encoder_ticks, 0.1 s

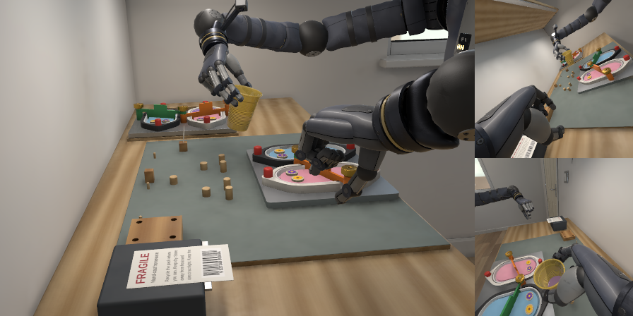R joints 73 27 -60 61 115 -80 -16, 584 -64 170, -53 36 -77, 53 85 3, 54, tips 15 11 124, 23 81 125, 6 80 125, -10 43 56, -22 41 51. L joints 33 71 -25 86 128 -66 -67, 525 367 147, 19 -36 -91, -42 81 -41, 22, tips 15 -21 124, 15 -72 125, 6 -43 74, -10 -40 66, -22 -39 59. Torso joints 636. Base. Camera 683 869 360, -8 -94 -33, -99 10 -3
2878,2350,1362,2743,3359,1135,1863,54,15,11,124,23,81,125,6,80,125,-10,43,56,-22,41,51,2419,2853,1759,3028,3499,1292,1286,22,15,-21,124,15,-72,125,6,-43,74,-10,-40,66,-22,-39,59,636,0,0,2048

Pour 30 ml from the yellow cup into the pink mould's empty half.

2882,2290,1353,2753,3354,1077,1783,39,15,22,123,23,76,125,6,75,125,-10,43,56,-21,41,51,2418,2854,1760,3027,3500,1292,1285,22,15,-20,124,16,-73,125,6,-44,74,-10,-40,66,-21,-39,60,636,0,0,2048
